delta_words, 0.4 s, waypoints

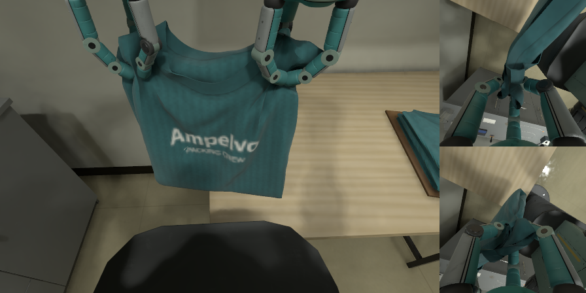R 83 151 245, 0 100 0, 0 0 -100, 2, tips 0 -15 144, 6 4 142, -4 4 140. L -114 152 271, 0 100 0, 82 0 -58, 6, tips 0 10 147, 5 -10 147, -11 -2 147. Base. Head -3 50. Camera 537, 0 77 64, 100 0 0

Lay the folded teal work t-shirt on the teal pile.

R away 1 tipaway 0 open 22t500527483i473483476m525484476 L away 1 tipaway 0 open 39t500467476i466527462m541519461 B500391500 E501500
